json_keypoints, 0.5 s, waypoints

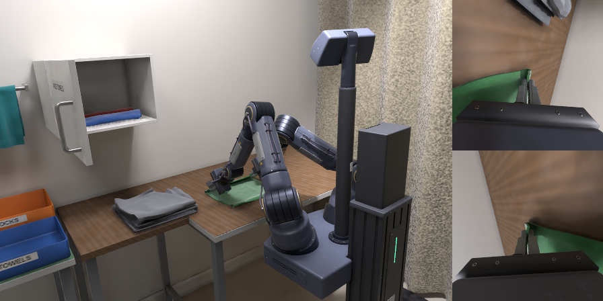R 603 -127 31, 79 -1 -62, -62 1 -79, 3. L 605 123 30, 79 0 -61, 61 -1 79, 3. Base. Camera -684 951 665, 78 -56 -28, -59 -80 -6
{"right": {"points": [508.5, -126.1, 105.0, 610.1, -127.1, 40.1, 596.1, -127.0, 22.2]}, "left": {"points": [509.4, 123.2, 103.2, 611.5, 122.6, 39.1, 597.8, 122.7, 21.2]}, "base": [0.0, 0.0, 0.000]}

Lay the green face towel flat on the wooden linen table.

{"right": {"points": [518.6, -126.5, 101.7, 615.7, -127.1, 30.5, 602.3, -127.0, 15.1]}, "left": {"points": [519.5, 121.9, 100.7, 617.1, 121.1, 30.2, 603.9, 121.2, 14.8]}, "base": [0.0, -0.1, 0.000]}
